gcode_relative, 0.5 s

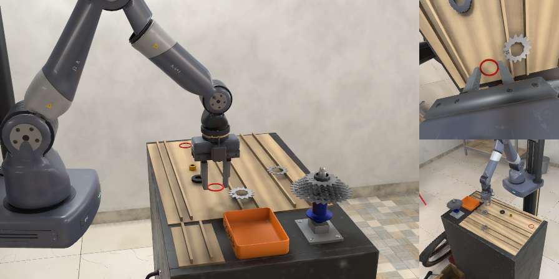R 471 88 62, -1 0 -100, 97 25 -1, 41. Base. Camera 508 -1065 624, -4 93 -36, 100 4 -1

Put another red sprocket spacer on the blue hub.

G91 G1 X84.0 Y-44.1 Z65.7 A0.0 B0.0 C0.0 S32.0
